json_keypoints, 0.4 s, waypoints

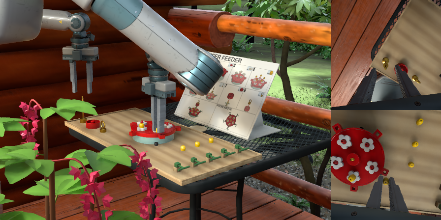R 478 -267 809, -1 0 -100, -39 -92 1, 16. L 572 131 876, 0 0 -100, 31 -95 0, 49. Camera -816 -1031 1292, 84 48 -27, 50 -87 0
{"right": {"points": [479.3, -267.1, 928.9, 485.2, -250.7, 808.9, 471.2, -284.0, 809.0]}, "left": {"points": [571.5, 131.4, 995.6, 582.3, 98.2, 875.7, 560.7, 164.0, 875.5]}}

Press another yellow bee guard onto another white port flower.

{"right": {"points": [542.0, -178.6, 956.4, 545.2, -169.7, 836.4, 537.4, -188.2, 836.5]}, "left": {"points": [571.3, 131.5, 995.7, 582.1, 98.1, 875.9, 560.6, 163.9, 875.6]}}
